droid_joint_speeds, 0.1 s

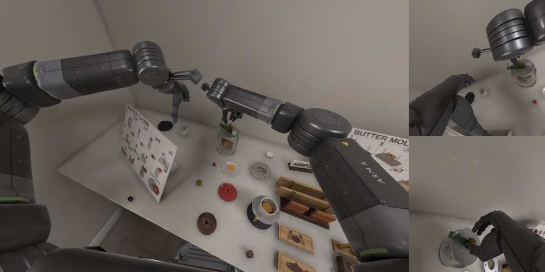R joints 87 4 -88 61 49 -96 99, 610 -47 218, 1 0 -100, 72 -69 1, 26, tips 15 26 124, 23 67 125, 6 67 125, -10 40 66, -22 39 59. L joints 109 45 -95 110 72 -76 64, 498 153 342, 0 0 -100, -100 8 0, 96, tips 15 22 118, 21 -116 118, 4 -116 120, -13 -116 116, -28 -114 95. Torso joints 376. Base. Head 7 46. Camera 75 12 649, 69 9 -72, 12 -99 0

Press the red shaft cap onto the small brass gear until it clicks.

[0.04, 0.00, 0.04, -0.01, 0.01, -0.04, -0.04, 0.73, 0.000, 0.000, 0.000, 0.000, 0.000, 0.000, 0.000, 0.000, 0.000, 0.000, 0.000, 0.000, 0.000, 0.000, 0.000, 0.00, 0.00, 0.00, 0.00, 0.00, 0.00, 0.00, 0.00, 0.000, 0.000, 0.000, 0.000, 0.000, 0.000, 0.000, 0.000, 0.000, 0.000, 0.000, 0.000, 0.000, 0.000, 0.000, 0.000, 0.000, 0.000, 0.00, 0.00, 0.00]
